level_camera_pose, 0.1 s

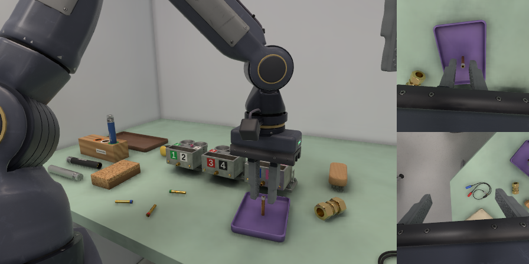R 185 6 178, 0 100 0, -27 0 96, 110. L 109 244 437, 0 100 0, -83 0 55, 22. Camera 294, -1 27 96, 100 4 0
R546502295500600500473500596110 L527561359500600500417500555022

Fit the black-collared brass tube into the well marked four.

hold
